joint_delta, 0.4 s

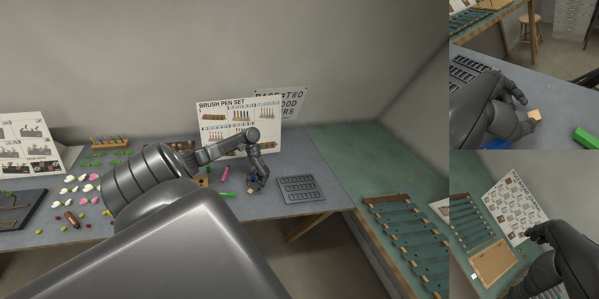R joints -7 119 22 99 109 -63 21, 443 -412 480, 0 0 -100, 100 0 0, 96, tips 15 -12 123, 21 106 124, 4 106 125, -13 107 122, -28 104 102. L joints 14 38 -11 82 85 -98 -53, 326 282 41, -47 -17 -87, -34 94 0, 13, tips 16 -27 124, 15 -67 125, 7 -43 74, -10 -41 66, -21 -39 59. Torso joints 381. Base. Head 57 48. Camera 34 65 671, 36 55 -75, 83 -55 0

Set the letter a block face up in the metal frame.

L496500500497499503495502t499502500i499499500m500500500r500500500l500500500 B500500500
